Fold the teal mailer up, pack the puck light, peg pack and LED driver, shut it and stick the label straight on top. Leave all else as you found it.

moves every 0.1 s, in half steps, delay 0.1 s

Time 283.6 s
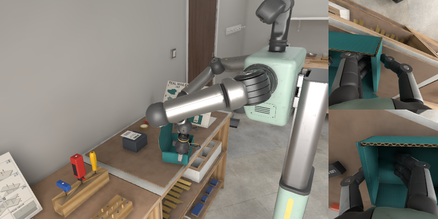C524 R523702576500600509482509402048t500466645i523532646m500531646r477534647e576587595 L516701523492598516474513404004t500500641i523479644m500479645r477478644e491597452

Rm500504501 L501496504514500495500t500487494i500508498m500510498r500511497
Ri500503501r500495500 L502498503513500498500t500490497i500505499m500507499r500509498
Ri500503501 L502498503513500498500t500487494i500507498m500509497r500510497
Rm500504501 Lt500484491i500509497m500511496r500512496
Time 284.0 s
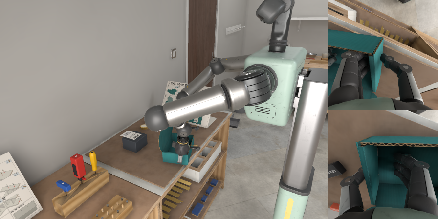C524 R523702576500600509482509402048t500466645i523531647m500532647r477534647e576587595 L516701522494597524474522406004t500500642i523479645m500479646r477478645e491597446

Ri500504502 Lt500482488i500511496m500513495r500515494
Ri500504502m500504501 L502498506t500482489
Lt500481489i500513496m500515495r500517494
Ri500504501r500499500
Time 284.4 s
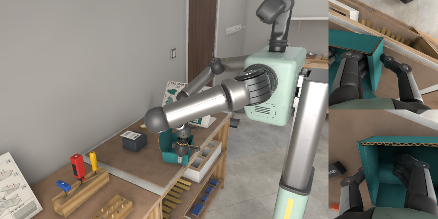C524 R523702576501600509481509402050t500466645i523533647m500533647r477530647e576587595 L515701522495596526474523406003t500499642i523479645m500479646r477478645e491598443

Rr500503500
hold
Rr500504500
Rm500503501r500504500
hold
Rr500503500 L502498506500500500500
Rm500502501r500503500 L501498504494500502500
L501496504486500505500
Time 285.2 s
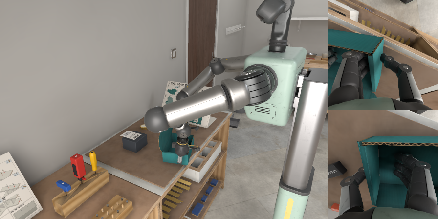C524 R523702576501600509481509402050t500466645i523533646m500534646r477533646e576587595 L515701522495597525474523406003t500500642i523479645m500479646r477479645e491597443

L501496504482500505500
L500498503480500507500
L500498503480498507500
Ri500502502m500501501 L500498503480498507500
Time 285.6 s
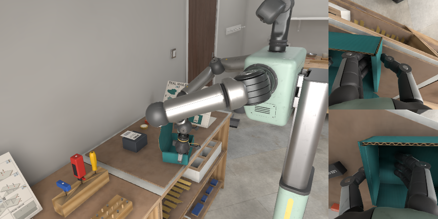C524 R523702576501600509481509402051t500466645i523534646m500534646r477534646e576587595 L516701523491599512473510404003t500500643i523479645m500479646r477479645e491597453

Rr500501501 L500498503480500507500
L498498501480500507500
hold
Rm500500502
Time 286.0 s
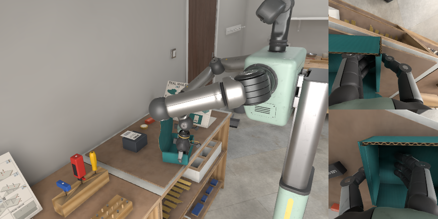C524 R523702576501600509481509402050t500466645i523533646m500534646r477534646e576587595 L516701523488599499473496404004t500501643i523479645m500479646r477480645e494597465

Lt500482490i500511496m500512496r500513495
Lt500479488i500512495m500514495r500515494
Ri500502502m500500501
hold
R508514504t500498500i500504502m500501501 Lt500482489i500511496m500513495r500514494
R508492504t500495500i500508501m500506501r500506500 Lt500486492i500509497m500511496r500512495
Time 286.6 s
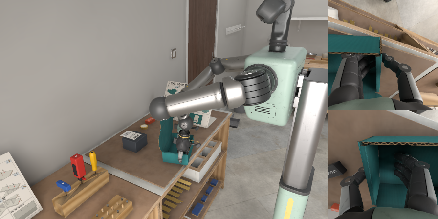C524 R523702576501600509481509402050t500466645i523533647m500534647r477534647e576587595 L516701523488599499473496404004t500501644i523479645m500479646r477480645e494597466

R508466504t500492500i500512501m500510501r500509500 Lt500489494i500508498m500509497r500510496
R502432499t500489500i500512499m500511499r500510500 Lt500490495i500506498m500508498r500509497
R498412494501500502500t500488500i500510499m500510499r500511500 Lt500490495m500507498r500508497
R491422477491502501500t500487500i500509499m500510499r500511500 Lt500491495i500505498
